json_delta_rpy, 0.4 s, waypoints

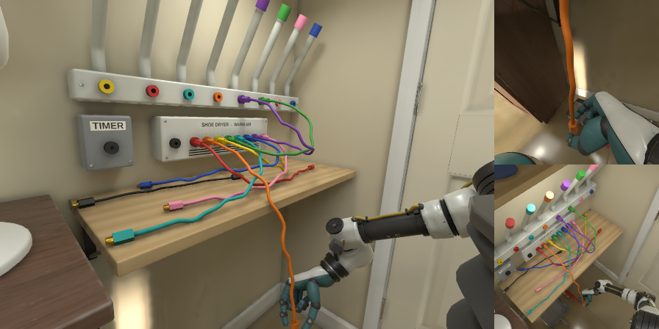R 332 -356 514, 0 67 -75, 98 -15 -14, 18, tips 15 24 124, 16 70 125, 6 43 74, -10 40 66, -22 39 59. Base. Camera 258 113 979, 40 -90 -20, -91 -41 3

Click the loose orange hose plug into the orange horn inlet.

{"arm": {"position": {"x": 1.0, "y": 1.1, "z": 1.8}, "rotation": {"roll": 2.1, "pitch": -1.1, "yaw": 16.9}, "thumb": {"thumb_x": 0.1, "thumb_y": -0.1, "thumb_z": 0.0}, "index": {"index_x": -0.1, "index_y": 0.1, "index_z": 0.0}, "middle": {"middle_x": -0.1, "middle_y": 0.0, "middle_z": 0.1}, "ring": {"ring_x": 0.0, "ring_y": 0.0, "ring_z": -0.5}, "little": {"little_x": 0.6, "little_y": 0.3, "little_z": -0.8}}}
